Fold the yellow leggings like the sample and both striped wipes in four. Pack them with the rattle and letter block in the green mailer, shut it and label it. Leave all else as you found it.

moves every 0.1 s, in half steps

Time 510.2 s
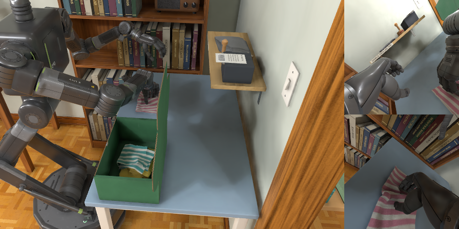C539 R470716548500600500517500598044t515517624i521575625m504576625r487576622l473578609e444650452 L481672583543588481419547536050t515486624i521421626m504421625r487420622l472418609e372673604

Rt500497500m500502501
Ri501502500
Rt500501500i501500500m500500501r500499500
Rt501504500i500498500r500495500l500495500
Rt501510499i500495500m500498500
Rt501515498i499493499m500497499
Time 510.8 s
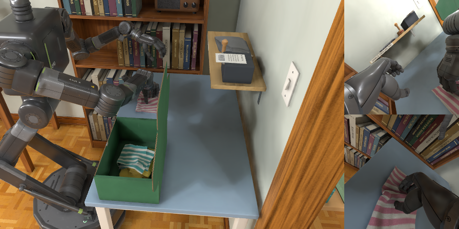C539 R470716548500600500517500598038t515521624i521574625m504575625r487572622l473574609e444650452 L481672583543588481419547536050t515486624i521421626m504421625r487420622l472418609e372673604

Rt501514498i500493499m500496499r500497500l500497500
Rt500506499r500497500l500497500
Rt500501500m500497500r500496500l500496500
Rt499497501i500499501m500499501r500499500l500499500
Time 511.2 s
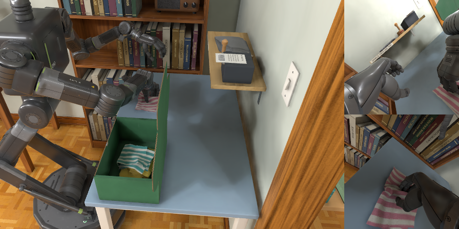C539 R470716548500600500517500598025t516530622i521569624m504571624r487569622l473571610e444650452 L481672583543588481419547536050t515486624i521421626m504421625r487420622l472418609e372673604

Rt499494502i500502501m500501501r500502500l500502500
Rt499491502i500504501m500502501r500505500l500505500
Rt500494501i500503500m500501500r500503500l500503500
Rt500495500i500503500
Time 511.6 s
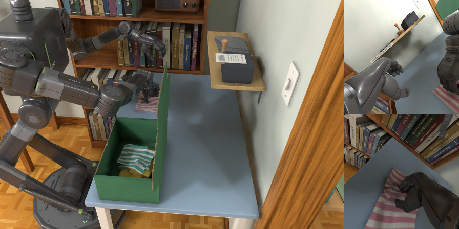C539 R470716548500600500517500598033t515524624i521571625m504572625r487572622l473574610e444650452 L481672583543588481419547536050t515486624i521421626m504421625r487420622l472418609e372673604

Rt500496500
Rm500500501
Rt500499501i500501501r500499500
Rt500503500i500499500r500495500l500495500
Rt501509499i500496500m500499500
Rt501515497i500493499m500496499r500496500l500495500
